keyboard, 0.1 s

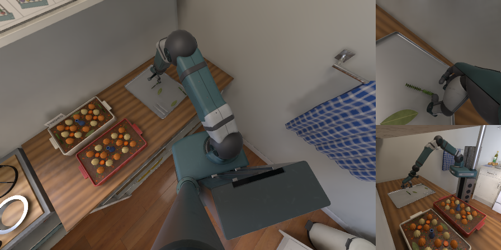R -225 739 648, 0 100 -1, -53 1 85, 19, tips 17 23 107, 17 71 107, 6 44 75. Base. Camera 790, 0 93 36, 100 0 0

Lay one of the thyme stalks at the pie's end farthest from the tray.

-
